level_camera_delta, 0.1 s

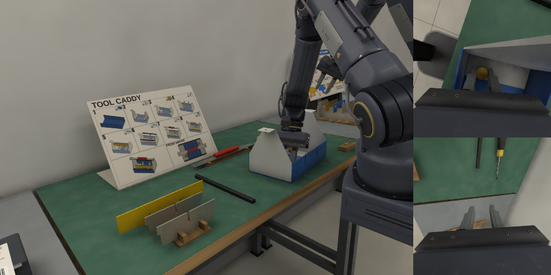R 462 184 1160, -21 86 46, -73 -45 51, 31. L 227 379 824, -19 94 -29, -83 0 55, 23. Base. Camera 1253, -2 30 95, 100 6 0

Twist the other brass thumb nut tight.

R500500500 L500500500500505500477
